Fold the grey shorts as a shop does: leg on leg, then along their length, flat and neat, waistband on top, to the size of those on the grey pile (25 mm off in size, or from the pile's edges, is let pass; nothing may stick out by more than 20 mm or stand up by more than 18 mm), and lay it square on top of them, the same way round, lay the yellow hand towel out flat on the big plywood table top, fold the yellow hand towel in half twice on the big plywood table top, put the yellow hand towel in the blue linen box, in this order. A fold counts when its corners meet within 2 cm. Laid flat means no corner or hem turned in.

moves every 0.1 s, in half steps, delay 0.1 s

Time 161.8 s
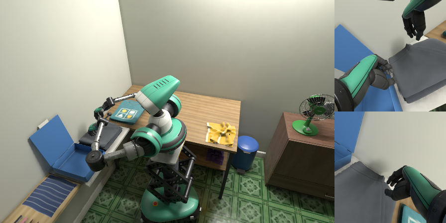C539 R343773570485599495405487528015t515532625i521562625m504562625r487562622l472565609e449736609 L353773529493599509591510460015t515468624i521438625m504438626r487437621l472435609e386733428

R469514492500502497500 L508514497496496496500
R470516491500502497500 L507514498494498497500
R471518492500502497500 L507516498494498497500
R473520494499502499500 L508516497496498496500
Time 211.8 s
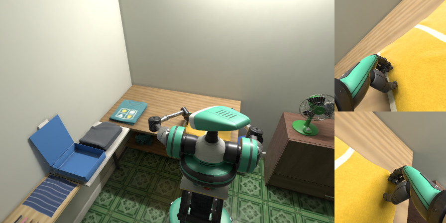C539 R626810590500600500531500595040t515519625i521574626m504574626r488575622l472577609e639748484 L541809597500600500470500405040t515480625i521425625m504426625r488425622l473423609e468746520

hold
Rm501500500 Lt500501499i500501500
R497502497 L494502497m500500501
R493502496 L491502495i500501501
R490502493 L490500493
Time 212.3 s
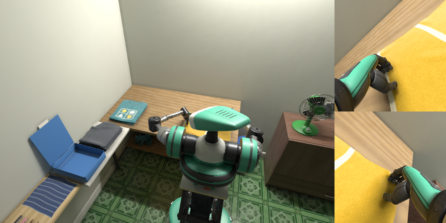C539 R626810589500600500531500595040t515519625i521574626m504574625r488575622l472577609e639748484 L540809596500600500470500405040t515481624i521426625m504425625r488425622l473423609e467746519

R490500493 L488502492
R490502493 L488502492t500500501
R490502493 L490502493
R490502493 L490502493
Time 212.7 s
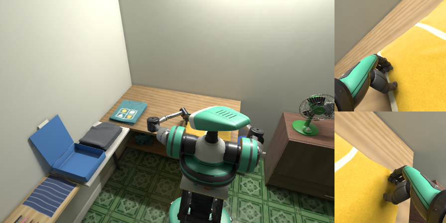C539 R624810588500600500531500595040t515519625i521574626m505575625r488575622l472577609e640749483 L538809595500600500470500405040t515481624i521426626m504425626r488425622l473423609e465746518

R490502493m499500500 L488502492
R490502493 L488502492
R490502493 L490502493i499500499
R490502493 L490502493m499501499
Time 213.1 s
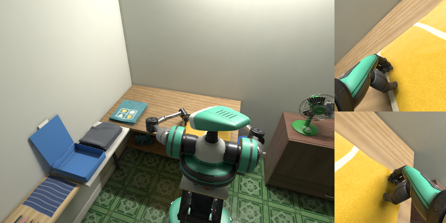C539 R622810587500600500531500595041t515519625i521574626m504575625r488575622l472577609e641749482 L536809593500600500470500405040t515481625i521426626m504425626r488425622l473423609e462745517

R490502493 L489502495
R490502493 L489502495
R490502493 L490500493t500500499
R490502493m501499500 L490500493
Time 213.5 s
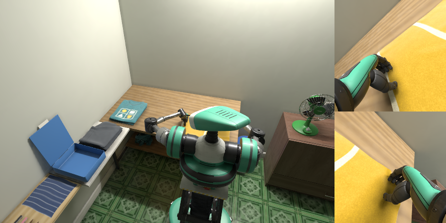C539 R619810585500600500531500595041t515519625i521574626m503575625r488575622l472577609e642750482 L534809592500600500470500405039t515481624i520425625m503426625r488425622l473423609e460745516

R491502492 L490502493i501501500
R488502492 L490502493m501499500
R490502493 L490502493t500500501m501499501
R490502493 L490502493i500501501
